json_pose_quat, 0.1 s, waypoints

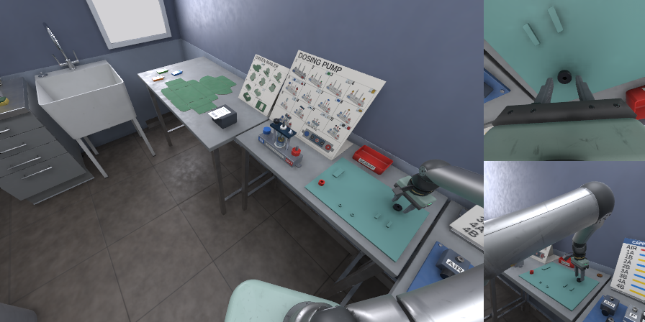R 548 -349 36, 7 -12 -99, 85 52 0, 44. Base. Camera 9 170 729, 65 17 -74, 25 -97 0
{"arm": {"position": [0.548, -0.349, 0.036], "rotation": [0.063, 0.487, 0.870, -0.035], "gripper": 0.044}, "base": [0.000, 0.000, 0.000]}

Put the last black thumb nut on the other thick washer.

{"arm": {"position": [0.548, -0.348, 0.029], "rotation": [0.064, 0.487, 0.870, -0.036]}}
